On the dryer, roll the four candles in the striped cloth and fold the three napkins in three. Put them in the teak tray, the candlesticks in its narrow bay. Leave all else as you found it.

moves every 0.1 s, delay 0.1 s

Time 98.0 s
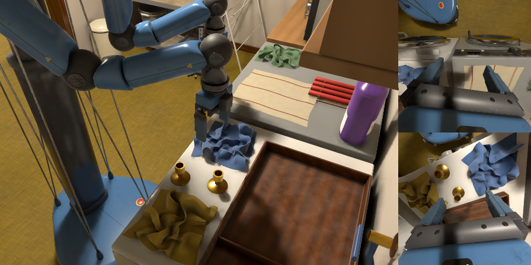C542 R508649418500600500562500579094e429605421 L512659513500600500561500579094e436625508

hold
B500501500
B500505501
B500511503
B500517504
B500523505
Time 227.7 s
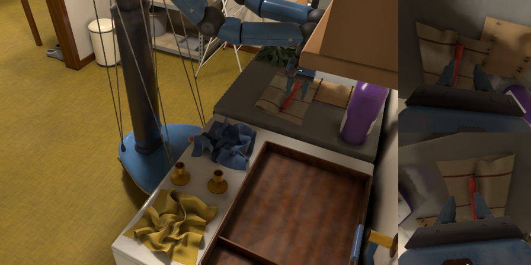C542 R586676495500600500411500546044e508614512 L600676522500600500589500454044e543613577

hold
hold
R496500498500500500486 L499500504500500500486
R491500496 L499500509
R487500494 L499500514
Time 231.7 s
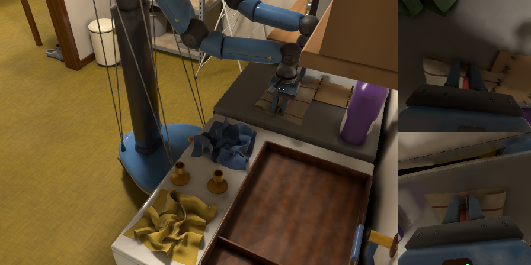C542 R571688485500600500411500546023e495624510 L599689539500600500589500454020e537622589

L500500500500500500497
R500500500500500500497
L500500501500500500497
R500499500500500500497
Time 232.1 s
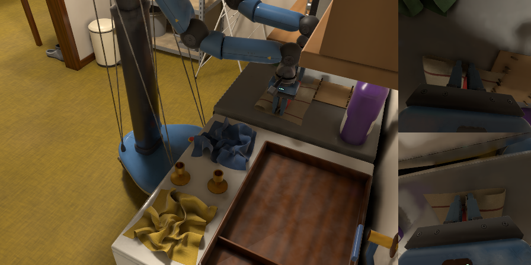C542 R571688485500600500411500546017e495624510 L599689539500600500589500454014e537622589

L500499500500500500497
R499500500500500500497
L499500500500500500497
R500500500500500500497
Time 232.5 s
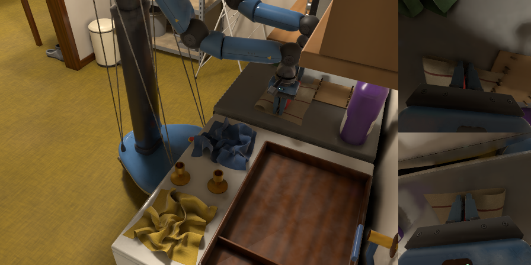C542 R571688485500600500411500546011e495624510 L599689539500600500589500454007e537622589

L500500500500500500497
R500499500500500500497
hold
hold
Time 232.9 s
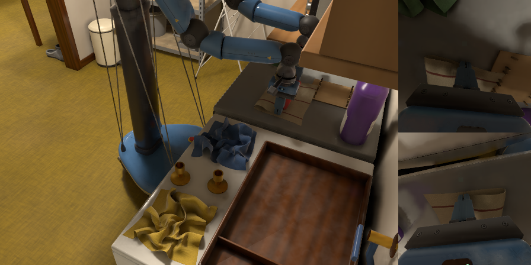C542 R571688485500600500411500546002e495624510 L599689539500600500589500454002e537622589

hold
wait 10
R499498501 L499498500
R499496501 L499496501
R499494501 L499494501
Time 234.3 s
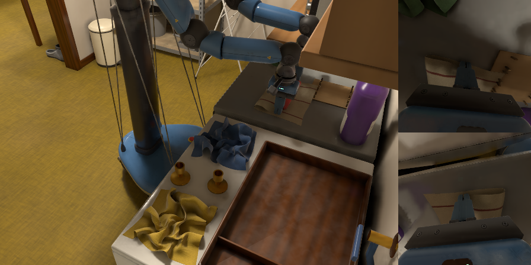C542 R571688486500600500411500546002e495624510 L599688539500600500589500454002e537622589

R499492500 L498492501
R499492500 L498491500
R498493500 L499492500
R499493500 L500493500
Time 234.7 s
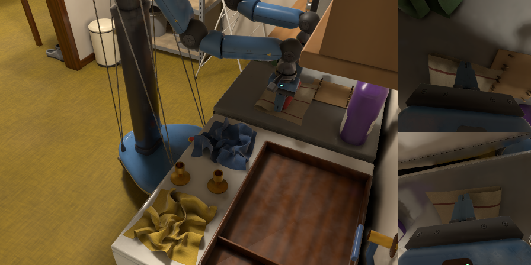C542 R570685486500600500411500546002e494624510 L599685539500600500589500454002e536623589

R500493500 L500493500
R502494500 L501493500
R503495499 L503494499
R505495497 L505495498
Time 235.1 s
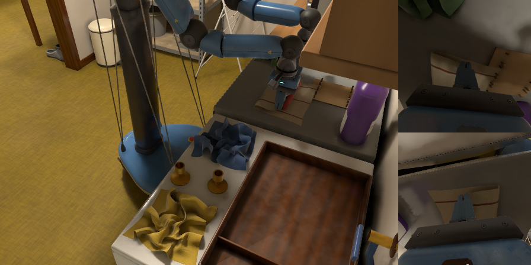C542 R571682486500600500411500546002e494624510 L599682539500600500589500454002e537623589

R507496495 L507495497
R507497495 L508496497
R507498496 L508498497
R508500496 L507499496
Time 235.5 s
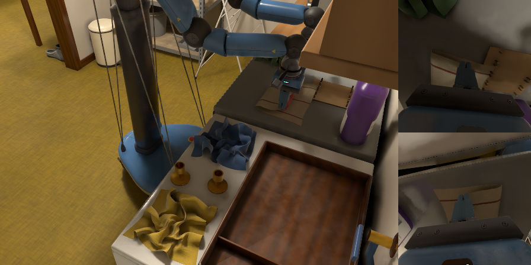C542 R573680484500600500411500546002e497622509 L602681538500600500589500454002e539621588

R508500496 L508500496
R508500495 L509500496
R509500495 L509500496
R509500495 L509500495
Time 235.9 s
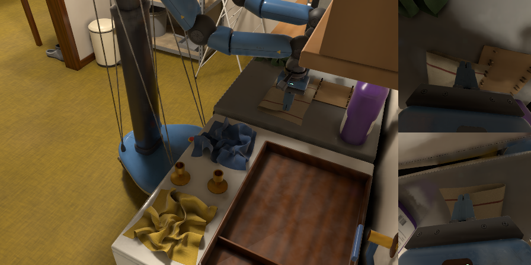C542 R577681482500600500411500546002e501619507 L606681536500600500589500454002e543617585

R508500496 L508500496
R507500496 L507500496
R506501497 L506501497
R504501498 L504501498
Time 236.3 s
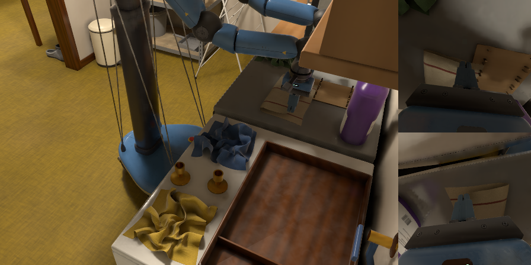C542 R581681480499600500411500546002e505616506 L609681534500600500589500454002e546614583

R502501499 L503501498
R501502499 L501502499
R500504500 L499504500
R499506500 L499506501
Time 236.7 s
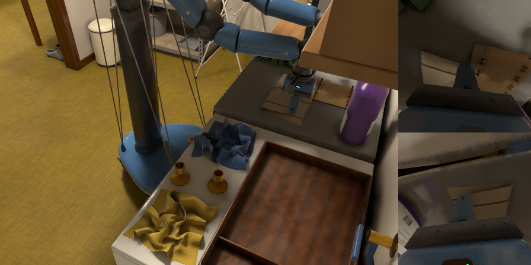C542 R581682479500600500411500546002e507614505 L610682534500600500589500454002e548612582

R498507501 L499507501
R497507501 L498507502
R497507502 L497506502
R498505501 L498505501
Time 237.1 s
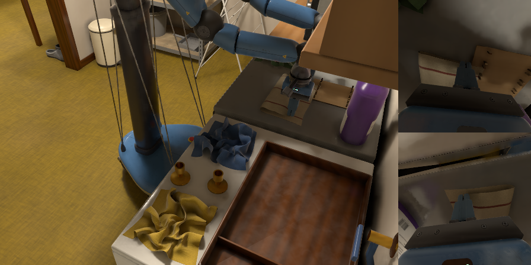C542 R581685480500600500411500546002e506615505 L610685534500600500589500454002e548612582

R499504501 L498503501
hold
hold
hold
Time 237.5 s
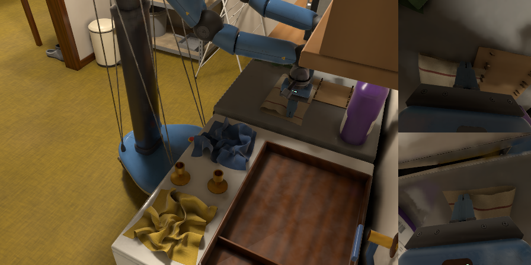C542 R580687480500600500411500546002e506615505 L609686535500600500589500454002e547613583

R499499500
L500500500
R499501500
R498502501 L499501501
R498502501 L498502501
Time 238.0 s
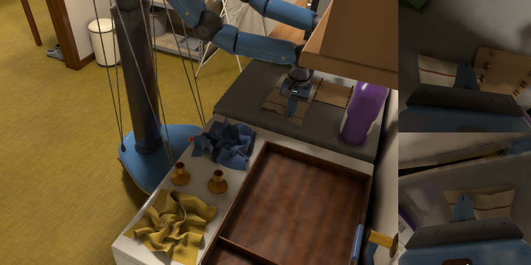C542 R580687480500600500411500546002e506615505 L609687535500600500589500454002e547613582

R497502501 L497503502
R496502501 L496503502
R496502502 L496503503
R496501502 L496501503
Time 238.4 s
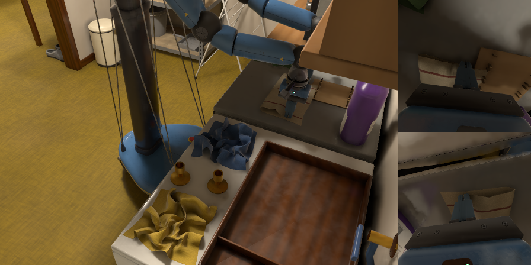C542 R579688480500600500411500546002e504616506 L608688535500600500589500454002e546614583

R496500502 L497500502
R496500502 L497500502
R496500502 L496500502
R496500502 L496500503
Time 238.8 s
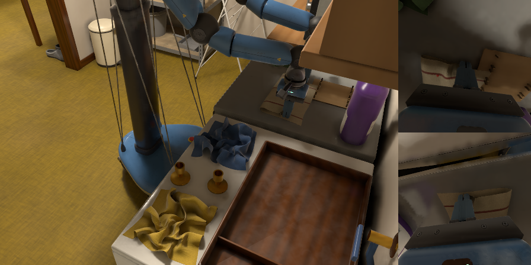C542 R577688481500600500411500546002e503618507 L607688536500600500589500454002e544616584

R495500502 L496500503
R495499502 L496500503
R495500502 L495500502
R495500502 L495500502
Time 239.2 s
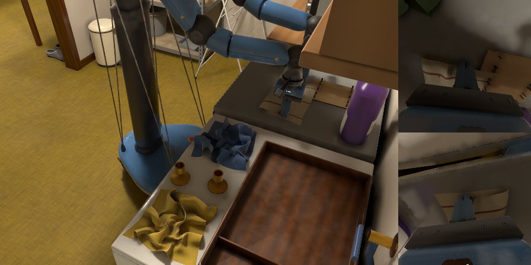C542 R575688482500600500411500546002e500620507 L605688537500600500589500454002e543618586

R495499502 L496500502
R496500502 L496500502
R496500502 L496500502
R497500502 L497500502
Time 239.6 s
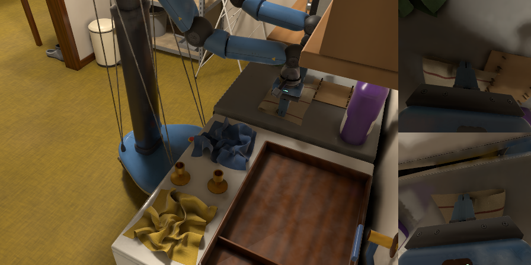C542 R574688483500600500411500546002e498621508 L603688538500600500589500454002e541619587

R498500501 L498500502
hold
hold
hold
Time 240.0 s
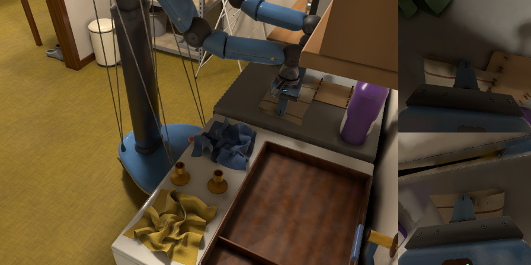C542 R573688483500600500411500546002e497622509 L602688539500600500589500454002e540620588

hold
R501499499500500500534 L501500500500500500534
L502499499
R502499499 L502499499
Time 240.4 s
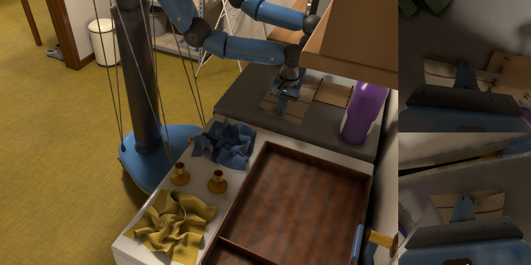C542 R573688483500600500411500546002e498622509 L602688538500600500589500454002e540620587

R502499498 L502499499
R502499499 L502499499
hold
hold
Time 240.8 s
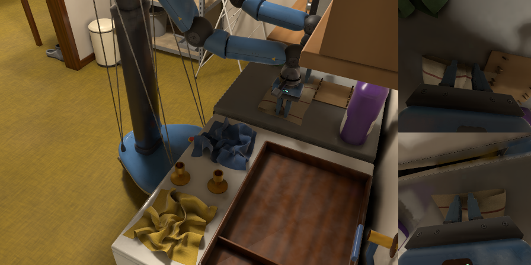C542 R574688483500600500411500546026e499621508 L603688538500600500589500454036e541619587

hold
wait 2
R500494500 L500494500
R500487499 L500487500
R501482499 L501483500500499500500
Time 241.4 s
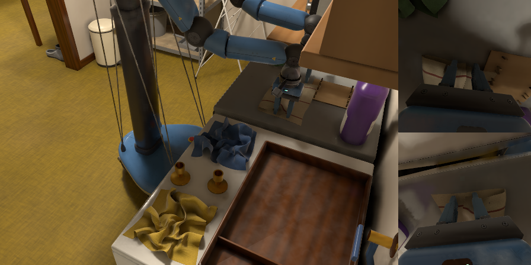C542 R574687483500600500411500546036e499621508 L603687538500600500589500454036e541619587

R501482499 L501482499500497500500
R503485499 L502484498500491500500
R504490498 L503488497500485500500
R505493498 L504490497500482500500
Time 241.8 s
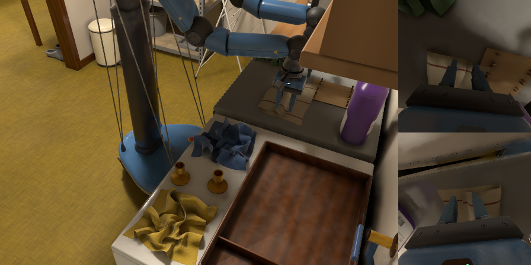C542 R575680482500600500411500546036e499621508 L604680538500600500592500460036e541619587

R505494497 L504491496500481500500
R506494496 L505492496500481500500
R506494496 L505493496500482500500
R506496497 L505495496500482500500
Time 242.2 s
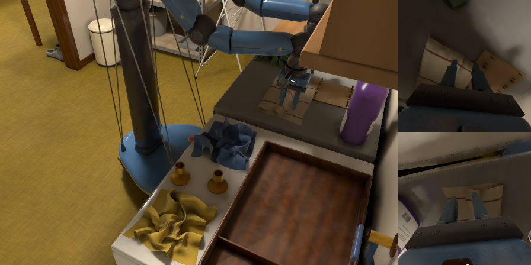C542 R577677481500600500411500546036e501619507 L606676536500600500599500487036e543617585

R507496496 L505495495500482500500
R506497496 L505496495500482500500
R506498497 L504498495500482500500
R505499497 L504498495500482500500
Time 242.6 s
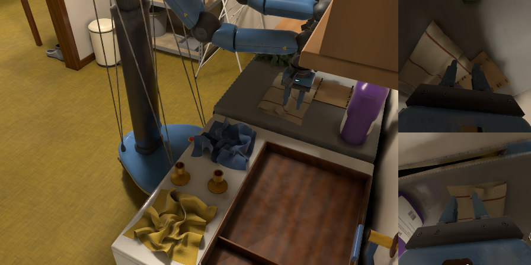C542 R580676479500600500411500546036e504616506 L608674534500600500599500515036e545614583

R504499498 L504498496500482500500
R504499498 L504500497500482500500
R505499498 L504500497500482500500
R504500498 L503499497500482500500
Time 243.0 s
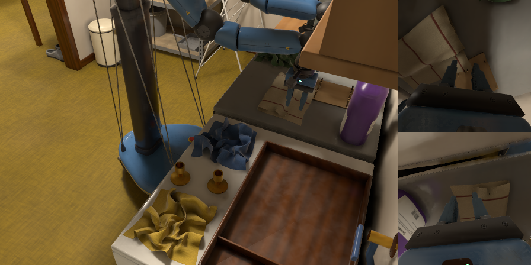C542 R582675478500600500411500546036e507614505 L610674532500600500591500542036e547612581

R503500498 L503499496500482500500
R504499498 L503500496500482500500
R504499498 L503500496500482499500
R503500499 L503500497500482500500
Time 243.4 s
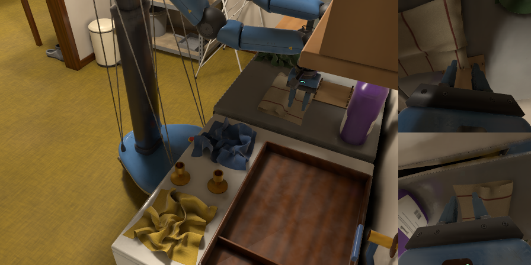C542 R584675477500600500411500546036e509612504 L612674530500600500576500565036e549609580

R502500499 L503499497500482500500
R503499499 L503499497500484500500
R502499499 L502500498500486500500
R501500499 L501499498500490500500
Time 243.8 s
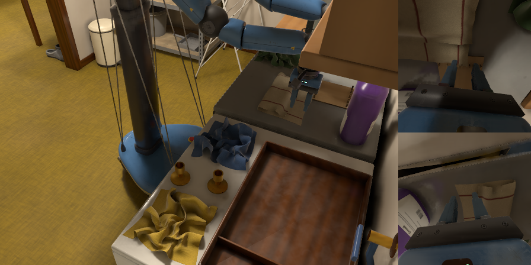C542 R585675476500600500411500546036e510610503 L613674529500600500556500583036e551607578

L501499499500493500500
hold
hold
hold
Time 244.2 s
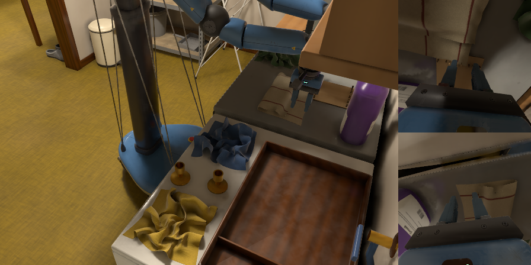C542 R586676476500600500411500546036e511610503 L614674528500600500546500589036e551606578

R500502500 L500502500
R500508500e500509500 L500509500e499510501
R500515500e500518501 L499515500e499519501
R500518500e499520501 L499518500500500500500e499522501
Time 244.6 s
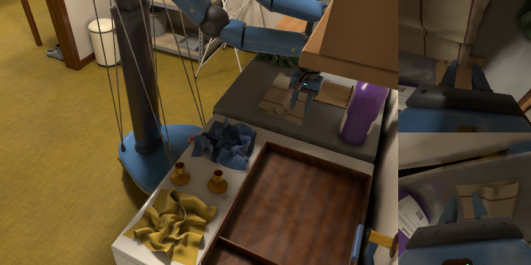C542 R585678476500600500411500546036e511611503 L613677528500600500546500589036e552607578

R501513500e500515500 L501513499e500515500
R500506500 L500506500
hold
hold
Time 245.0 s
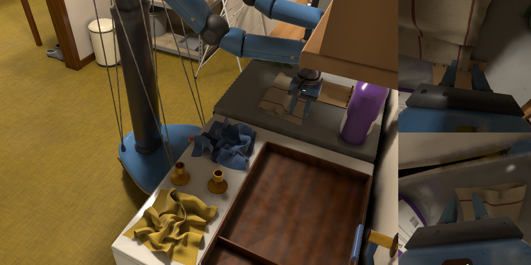C542 R586683476500600500411500546036e511617503 L614681528500600500546500589036e551614578

hold
hold
R501502500 L500502499
R501504500 L500504499
